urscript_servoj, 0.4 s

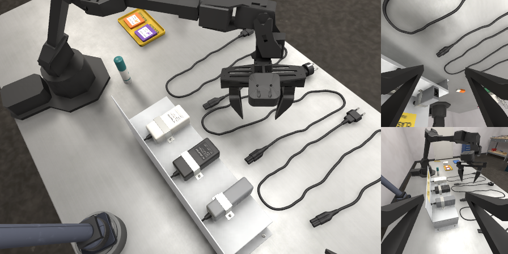R joints 15 -25 128 72 71 83, 273 -224 281, 1 93 -36, 100 -1 -1, 66. L joints 44 35 56 19 80 -83, 411 38 138, -12 -34 -93, 83 -56 9, 66. Camera 183 -172 633, 16 45 -88, 88 -46 -8
servoj([0.2583, -0.4343, 2.2410, 1.2553, 1.2435, 1.4445]) # right
rq_move(0) # right
servoj([0.7697, 0.6192, 0.9818, 0.3367, 1.3936, -1.4479]) # left
rq_move(0) # left

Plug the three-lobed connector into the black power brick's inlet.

servoj([0.8072, 0.8691, 0.6992, 0.2632, 1.5461, -2.1034]) # left
